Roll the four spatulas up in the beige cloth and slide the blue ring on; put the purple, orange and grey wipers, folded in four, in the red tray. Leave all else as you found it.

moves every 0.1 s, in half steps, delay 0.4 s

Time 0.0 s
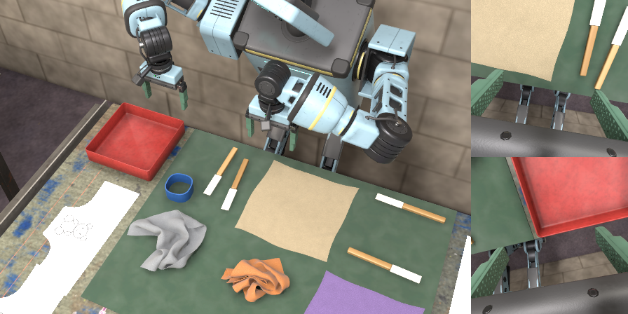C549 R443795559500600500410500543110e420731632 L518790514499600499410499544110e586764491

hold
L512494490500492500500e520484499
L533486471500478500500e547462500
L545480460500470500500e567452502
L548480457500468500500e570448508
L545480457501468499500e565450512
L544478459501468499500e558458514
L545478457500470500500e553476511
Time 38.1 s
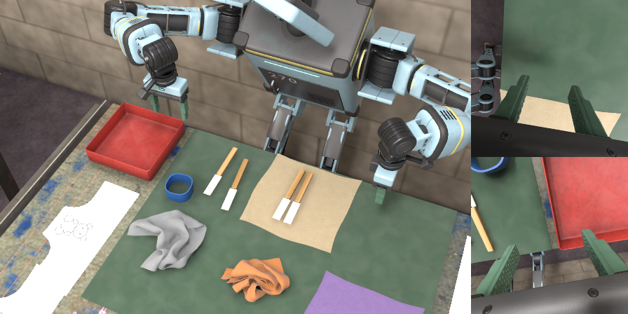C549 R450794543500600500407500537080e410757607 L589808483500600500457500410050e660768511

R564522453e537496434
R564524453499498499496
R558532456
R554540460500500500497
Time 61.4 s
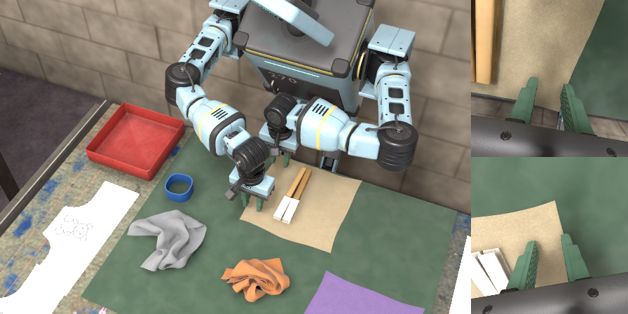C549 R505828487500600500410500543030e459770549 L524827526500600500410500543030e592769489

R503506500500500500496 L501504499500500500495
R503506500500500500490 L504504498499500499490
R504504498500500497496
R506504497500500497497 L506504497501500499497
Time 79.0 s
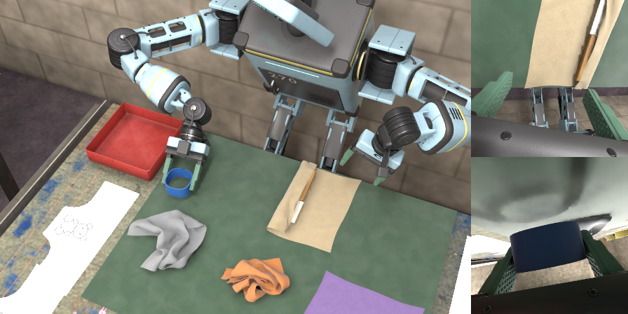C549 R453819500474554420595500469074e412774595 L574795490470594515415466541089e658770509

R500460514524518489500
R500474508515512492500
R500492503
hold
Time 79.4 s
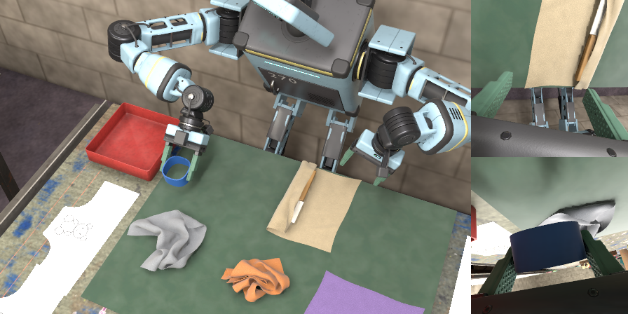C549 R453810503469568434590499456074e414764592 L574795490470594515415466541089e658771509

hold
hold
hold
B498499500
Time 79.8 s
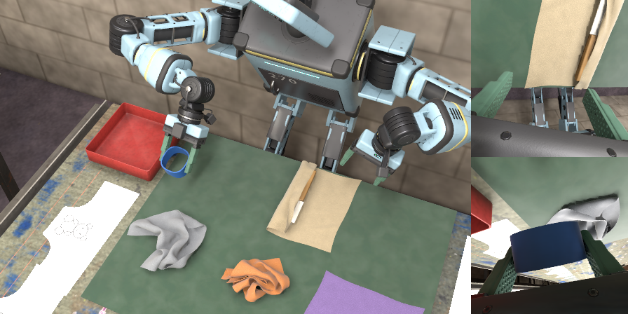C549 R453804505467577445586500449074e416758590 L574795490470594515415466541089e658771509

B497497500
B496496500
B495496500
L500500500 B494496500
B494495500
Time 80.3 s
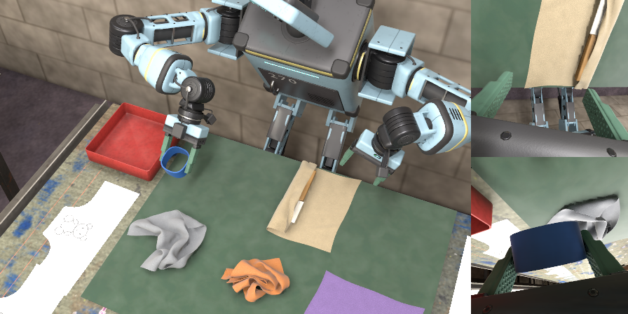C549 R453804505467577445586500449074e416758591 L574795491470594515415466541089e658771510

B493494500
B492493500
B492493500
B493494500
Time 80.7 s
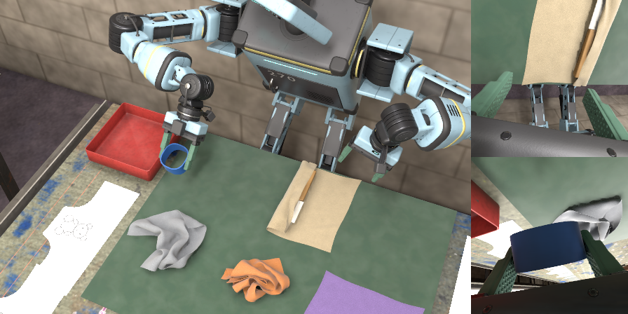C549 R452804508467577445586500449074e416758593 L573795494470594515415466541089e657771512

B493494500
B493494500
B493494500
B493495500
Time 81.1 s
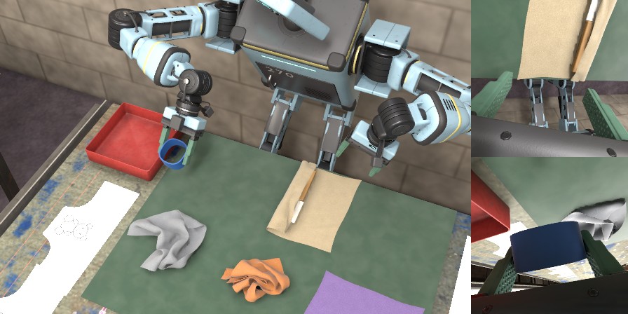C549 R451804512467577445586500449074e415758597 L572795498470594515415466541089e656771517

B494495500
B495496500
B497497500
B498498500
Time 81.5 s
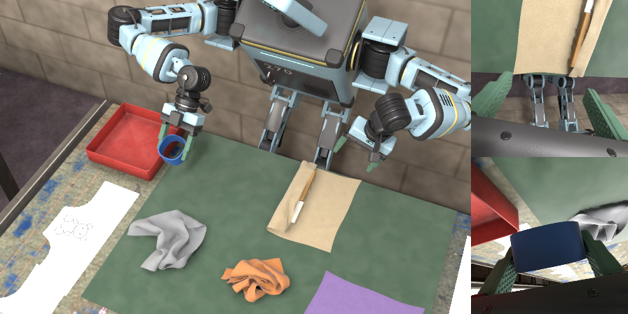C549 R449804516467577445586500449074e414758601 L571795502470594515415466541089e655771521

hold
B499500500
R500500500
hold
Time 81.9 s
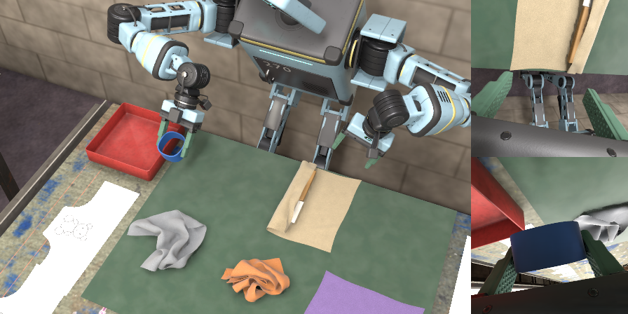C549 R449804519467577445586500449074e413758604 L570795505470594515415466541089e654771523

hold
hold
hold
hold
hold
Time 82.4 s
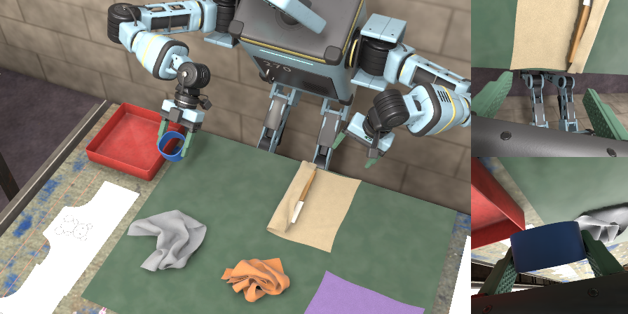C549 R449804519467577445586500449074e413758605 L570795505470594515415466541089e654771524

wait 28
R500498500 L500498500
R500490500e499506499 L500492500e497502497
R500478500e497504497 L500480500e494500495
R500468500e497496500 L500468500e494492495
R500458500499500501500e500486500 L500458500e493482496
R499450501e501480501 L500450500497500500500e489476495
R500442500e503472503 L500444500e490472496
R500448500e503468503 L501448501e491468497
